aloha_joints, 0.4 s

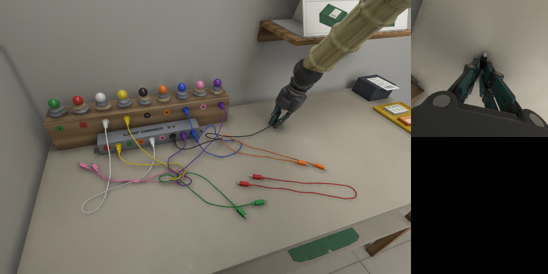R joints 140 42 -30 90 4 -27 40, 622 -789 822, 22 -1 -98, -97 7 -22, 12. Torso joints 598. Base. Camera 371 -55 1351, 48 -58 -66, -75 -66 4
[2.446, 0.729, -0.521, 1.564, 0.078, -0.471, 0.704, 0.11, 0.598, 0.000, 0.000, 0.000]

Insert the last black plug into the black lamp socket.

[2.468, 0.728, -0.534, 1.588, 0.077, -0.460, 0.699, 0.00, 0.598, 0.000, 0.000, 0.000]
